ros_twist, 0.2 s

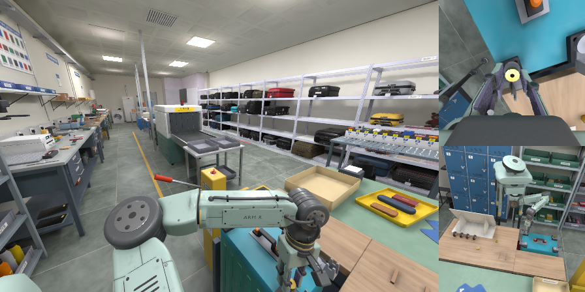R 579 72 54, 0 0 -100, 75 -67 0, 32. Base. Head 37 17. Camera 230 56 535, 76 58 -29, 61 -80 0

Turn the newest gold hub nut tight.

twist: {linear: {x: 0.000, y: 0.000, z: 0.000}, angular: {x: 0.00, y: 0.00, z: 1.92}}
gripper: {position: 0.032}
cmd_vel: {linear: {x: 0.000, y: 0.000}, angular: {z: 0.00}}
head: {pan: 0.00, tilt: 0.00}
